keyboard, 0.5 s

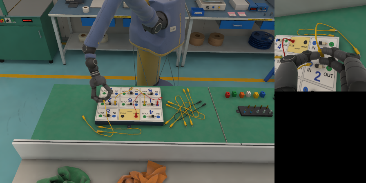R -204 1063 1037, 30 82 -49, -95 29 -9, 0, tips 0 -12 159, 15 13 161, -15 7 157. Base. Camera 1194, 1 68 73, 100 -2 0

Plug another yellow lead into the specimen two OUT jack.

> d2 f37 w5 k4 q4 j3 thumb 0 -3 2 index 0 2 1 middle 0 4 3
